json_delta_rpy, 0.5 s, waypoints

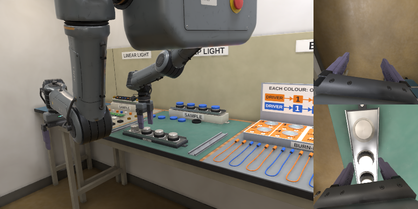R 598 -270 73, 0 0 -100, 30 -95 0, 73. L 500 199 132, 0 0 -100, 0 100 0, 94. Base. Camera -436 466 450, 77 -61 -21, -63 -77 -6

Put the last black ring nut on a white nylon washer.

{"right": {"position": {"x": -0.4, "y": -0.1, "z": 7.3}, "rotation": {"roll": 0.0, "pitch": 0.2, "yaw": 0.0}}, "left": {"position": {"x": 0.2, "y": 0.1, "z": 0.1}}, "base": {"forward": 0.2, "left": -0.6, "turn_left": 0.1}}
